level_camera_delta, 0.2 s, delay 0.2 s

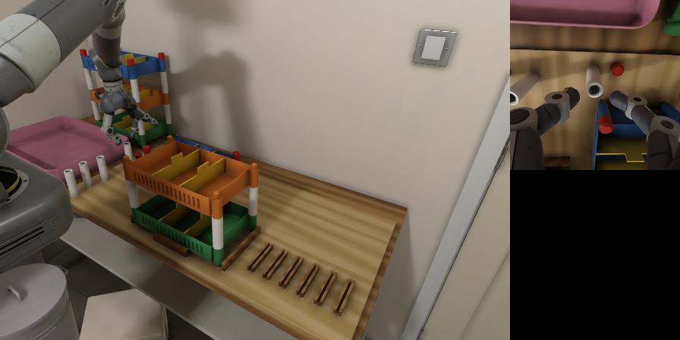R -457 489 1079, 3 100 4, 53 -5 84, 38, tips 0 -32 176, 30 125 157, 0 29 178, -30 123 159. Camera 1422, 1 50 87, 100 -3 0

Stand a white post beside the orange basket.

R501532501500500501494t500503499i500498501m500496499r500501499
